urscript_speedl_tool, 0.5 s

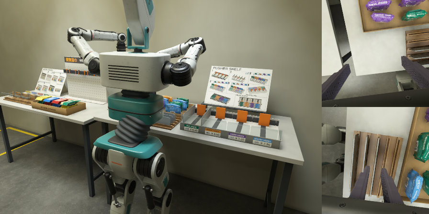R -48 359 1380, 0 100 0, 44 0 90, 28. L -276 240 1532, 0 100 0, 91 0 -42, 128. Base. Camera 531, 0 30 95, 100 -2 0

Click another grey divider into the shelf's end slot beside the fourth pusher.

speedl(in_tool([-0.035, 0.001, 0.050, 0.00, 0.00, 0.00]), a=5) # right
rq_move(199) # right
speedl(in_tool([0.000, 0.000, 0.000, 0.00, 0.00, 0.00]), a=5) # left
rq_move(0) # left
set_base([0.000, 0.000, 0.000])
